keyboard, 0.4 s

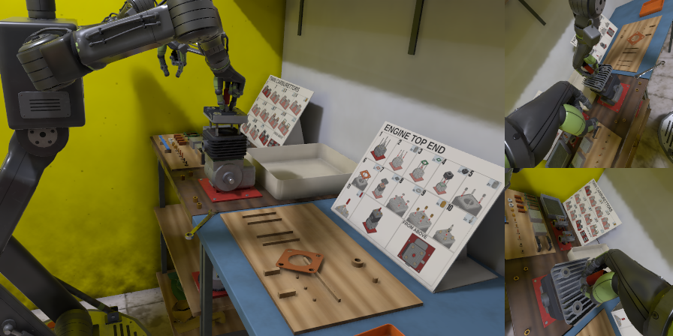R -68 286 1286, 1 100 2, 49 -2 87, 13, tips 14 31 124, 24 58 125, 5 61 126, -10 42 56, -22 42 51. L -239 205 1362, 0 100 0, -97 0 25, 10, tips 15 -29 124, 16 -65 125, 7 -44 74, -10 -41 66, -22 -39 60. Base. Camera 559, 2 35 94, 100 -4 0

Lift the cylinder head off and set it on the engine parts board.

R> r14 x13 L> x1
